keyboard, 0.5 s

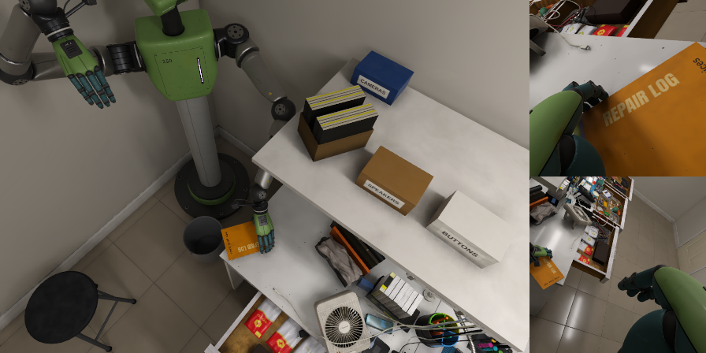R -425 644 633, 0 100 0, 62 0 -78, 96, tips 15 -12 123, 21 106 124, 4 106 125, -13 107 122, -28 104 102. L 4 1333 459, -10 99 -4, -30 1 95, 96, tips 15 30 112, 21 -124 111, 3 -126 112, -13 -125 110, -28 -116 93. Camera 2094, 2 87 49, 100 -3 0

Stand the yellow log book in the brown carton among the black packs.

L> a1 r15 w1 thumb 1 5 -3 index 0 -4 -3 middle 0 -3 -2 ring 0 -3 -2
